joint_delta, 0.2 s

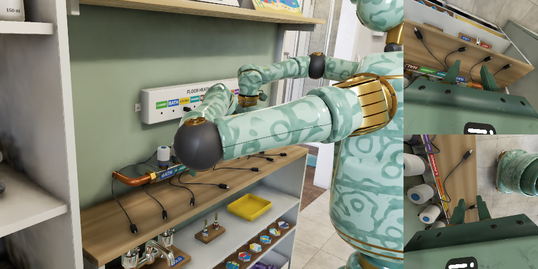R joints 105 14 -100 88 -118 101 -57, 501 -35 162, 2 -5 -100, -99 -16 -1, 27. L joints 76 59 -72 125 -151 110 35, 458 254 141, 26 3 -97, -12 99 0, 47. Torso joints 288. Base. Camera -116 923 515, 62 -73 -30, -75 -66 5

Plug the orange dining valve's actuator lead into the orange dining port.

R433598532563467452704500
